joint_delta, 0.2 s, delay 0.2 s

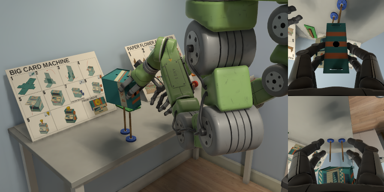R joints 12 2 36 74 85 -127 -114, 564 -136 904, 23 60 -77, -94 35 0, 59, tips 18 -38 147, 18 38 146, -18 38 147, -18 -38 147. L joints -30 -24 74 76 11 -103 -22, 566 23 1030, 71 1 -71, -16 98 -14, 47, tips 19 31 146, 18 -32 146, -18 -32 146, -18 32 146. Torso joints 707. Base. Camera -249 721 1426, 68 -64 -37, -69 -72 -3

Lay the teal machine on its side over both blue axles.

R500500500500501500500501t500500500i500500500m500501500r500499500 L487505477496481524398485t500490498i500514497m500514497r500486497 B500500500
